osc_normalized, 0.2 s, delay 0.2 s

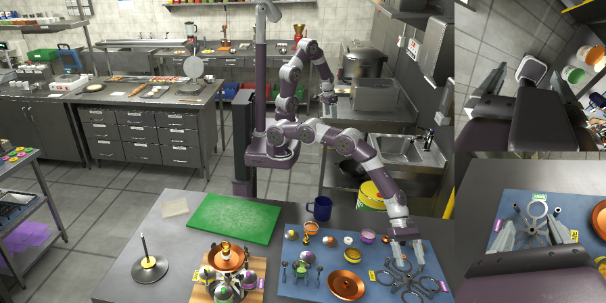R 563 -596 104, 23 -68 -69, -95 -32 0, 66. L 314 387 235, 19 -11 -98, 32 -93 16, 94. Base. Camera 159 -1511 1041, -23 84 -50, 97 23 -5

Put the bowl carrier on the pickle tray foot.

[0.004, 0.000, -0.002, 0.000, 0.000, 0.000, -0.41, 0.005, 0.000, -0.001, 0.000, 0.004, 0.000, -1.00, 0.000, 0.000, 0.000]
